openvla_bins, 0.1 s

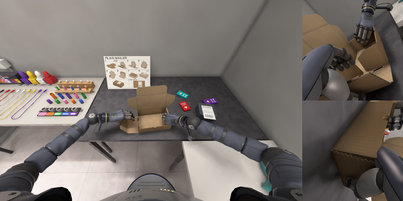R 124 130 748, -6 -14 99, -99 16 -4, 4, tips 16 39 122, 19 58 125, 3 58 124, -13 57 120, -27 55 108. L -151 147 690, 51 45 73, -81 54 24, 62, tips 14 -6 124, 21 -83 125, 4 -84 125, -12 -84 121, -27 -86 110. Base. Head 0 48. Camera 671, 0 -67 -74

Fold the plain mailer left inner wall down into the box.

128 128 128 128 128 128 0 128 128 128 128 128 128 128 128 128 128 128 128 128 128 128 136 119 121 126 122 134 154 128 128 128 128 128 128 128 128 128 128 128 128 128 128 128 128 128 128 128 128
